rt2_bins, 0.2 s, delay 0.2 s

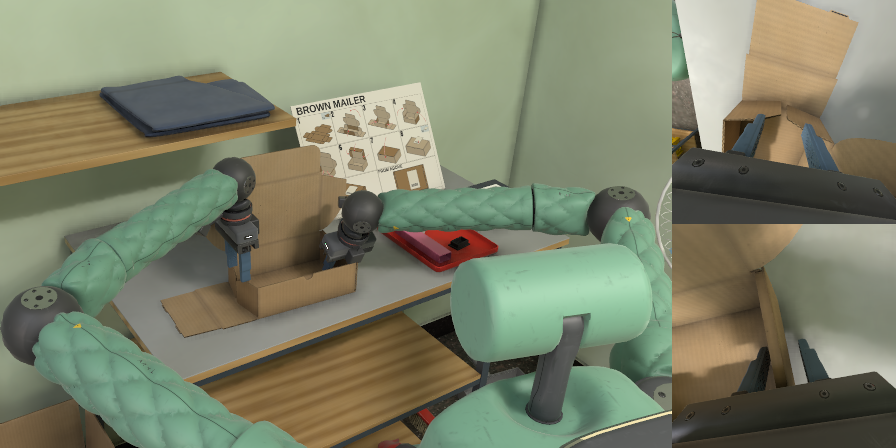R 893 -90 21, 44 5 -90, 14 -99 1, 40. L 859 147 83, 2 -5 -100, 99 16 1, 52. Base. Camera -506 529 972, 80 -35 -48, -37 -93 5

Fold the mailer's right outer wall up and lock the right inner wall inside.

0 128 128 129 128 128 128 162 128 128 128 128 128 128 134 128 128 128
